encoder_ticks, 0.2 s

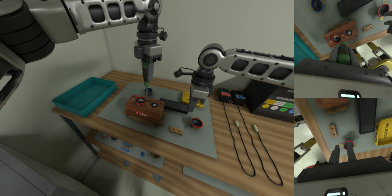R joints 95 47 -89 108 94 -93 -8, 425 -185 995, 0 -1 -100, 94 -35 1, 22. L joints 112 6 -97 63 -68 96 -1, 497 2 1104, 0 0 -100, -85 -52 0, 29. Torso joints 412. Base. Head 0 40. Camera 125 1 1295, 77 1 -64, 1 -100 0
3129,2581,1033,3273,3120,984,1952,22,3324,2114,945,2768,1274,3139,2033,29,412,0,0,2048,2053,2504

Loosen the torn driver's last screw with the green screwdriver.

3131,2581,1034,3272,3122,983,1953,22,3319,2115,957,2769,1264,3148,1696,0,411,0,0,2048,2053,2504
